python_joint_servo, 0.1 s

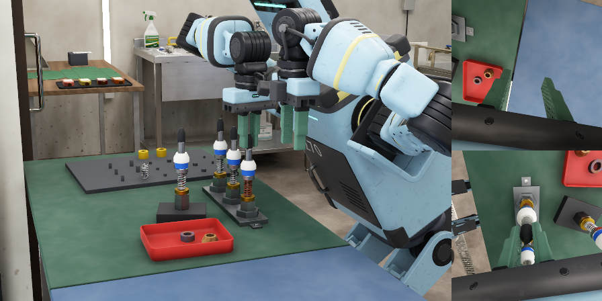R joints 149 -1 -89 97 -62 87 -4, 349 93 184, 0 1 -100, 98 20 0, 16. L joints 155 69 -85 123 121 -113 60, 354 323 242, 0 1 -100, 1 100 1, 46. Torso joints 352. Base. Camera 882 1385 531, -34 -91 -25, -94 35 1
right.servo_j([2.607, -0.016, -1.545, 1.697, -1.077, 1.519, -0.064])
right.gripper.move(0.016)
left.servo_j([2.701, 1.200, -1.491, 2.141, 2.115, -1.969, 1.052])
left.gripper.move(0.046)
torso.move(0.352)
base.move(0.000, 0.000, 0.000)

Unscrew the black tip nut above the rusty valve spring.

right.servo_j([2.546, -0.018, -1.492, 1.701, -1.128, 1.573, -0.513])
right.gripper.move(0.000)
left.servo_j([2.700, 1.200, -1.492, 2.142, 2.114, -1.968, 1.051])
